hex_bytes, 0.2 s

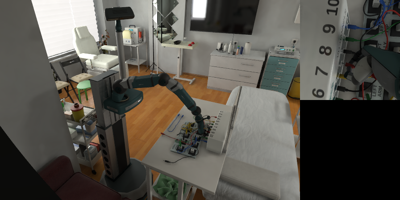R 454 1017 1240, 79 56 25, -43 79 -43, 1, tips 17 35 105, 18 57 108, 7 45 62. Base. Camera 1915, -1 49 87, 100 3 0

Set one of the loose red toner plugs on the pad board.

80A8078028197F37C7FFF80481F7EC80B7E07E6800800800800800800
